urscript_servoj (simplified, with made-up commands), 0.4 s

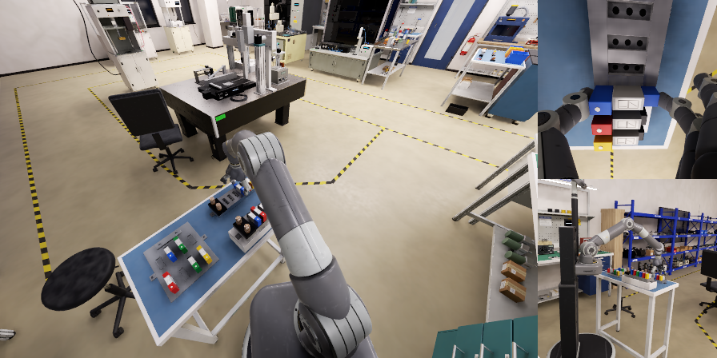R joints -21 52 -5 74 -10 59 -40, 707 214 52, 5 3 -100, 78 63 5, 80, tips 0 -54 175, 30 95 176, 0 49 177, -30 104 173. Torso joints 795. Base. Camera 16 144 809, 69 -10 -72, -14 -99 0
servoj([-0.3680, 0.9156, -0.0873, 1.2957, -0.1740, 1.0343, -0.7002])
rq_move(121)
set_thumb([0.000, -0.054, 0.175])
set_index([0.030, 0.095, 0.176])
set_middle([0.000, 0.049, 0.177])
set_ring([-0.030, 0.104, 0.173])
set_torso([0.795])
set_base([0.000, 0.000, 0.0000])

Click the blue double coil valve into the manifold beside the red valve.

servoj([-0.3644, 0.8973, -0.0843, 1.3131, -0.1725, 1.0303, -0.7024])
rq_move(146)
set_thumb([0.000, -0.007, 0.163])
set_index([0.030, 0.094, 0.176])
set_middle([0.000, -0.016, 0.150])
set_torso([0.794])
set_base([0.000, 0.000, -0.0001])
